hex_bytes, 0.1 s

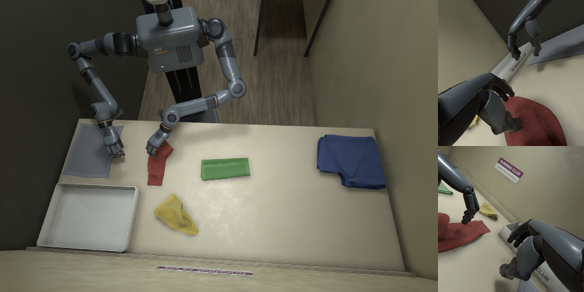R -547 1086 440, 13 93 -35, 29 -37 -88, 49, tips 16 14 123, 27 80 125, 6 80 125, -16 80 121. L -377 1123 461, -19 96 -21, 62 28 73, 50, tips 17 -13 124, 27 -80 125, 6 -80 125, -16 -80 121. Base. Camera 1196, -3 92 39, 100 4 0

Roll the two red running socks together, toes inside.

8008008008008008007B78008008008008008008008008008008008008138667CD87E8098237038008008008037EE8008007ED800800800800800800800
